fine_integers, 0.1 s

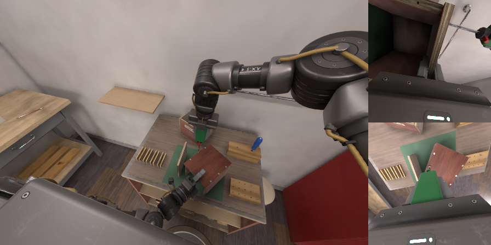R 507 67 334, 1 1 -100, 2 -100 -1, 42. L 414 23 161, 87 -49 0, 0 0 100, 11. Base. Camera 126 25 805, 66 21 -73, 30 -95 0
50680,6749,33394,-31352,-252,-115,4179,41398,2287,16055,14074,8245,8278,1080,0,0,0

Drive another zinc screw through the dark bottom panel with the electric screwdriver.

50759,6731,32623,-31349,-248,-124,3169,41523,2263,15932,14018,8206,8308,0,-20,2,0
